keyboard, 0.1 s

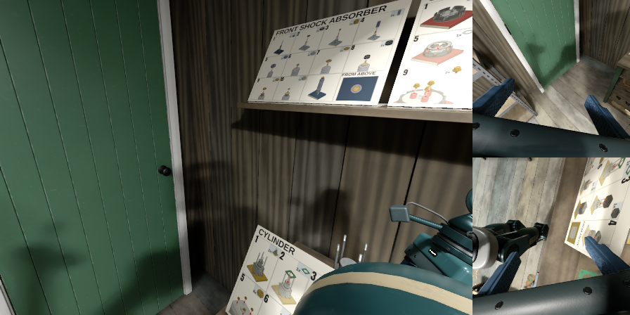R 265 332 247, -46 89 -4, 32 20 93, 100. L -468 194 -45, -20 53 83, 91 41 -5, 110. Base. Head -50 17. Camera 693, 0 29 96, 100 0 0

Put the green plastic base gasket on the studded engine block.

R> d15 f19 s3 e2 l2
